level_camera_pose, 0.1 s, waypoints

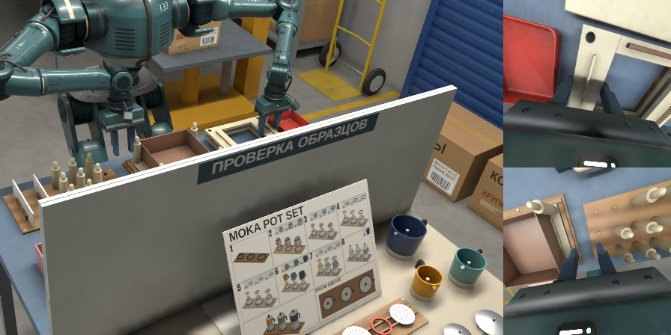R -221 957 1357, 9 99 -11, -81 1 -58, 34. L 203 1030 1668, 0 100 0, -81 0 -59, 49. Base. Camera 1067, 8 58 81, 99 -14 0
R445739589509599489419501442034 L551758667500600500419500441049 B500500500

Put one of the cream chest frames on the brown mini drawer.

R430738577503600496419500441034 L550753666500600500419500442041
